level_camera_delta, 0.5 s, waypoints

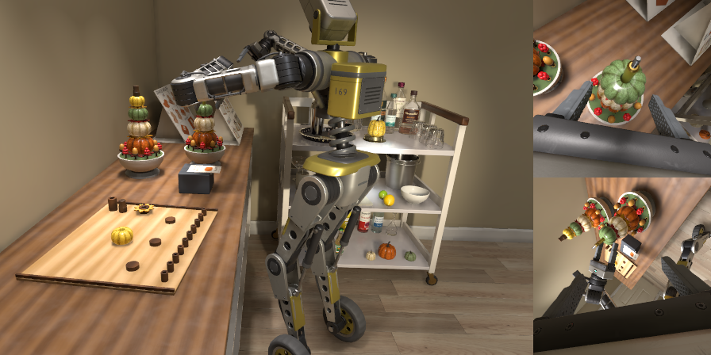R -76 126 1757, -45 65 -62, 65 71 28, 110. L -231 259 1550, -36 79 50, 81 0 59, 83. Base. Camera 520, 1 34 94, 100 -4 0

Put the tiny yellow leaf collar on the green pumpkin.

R500500500 L490484437500473499500 B500500500
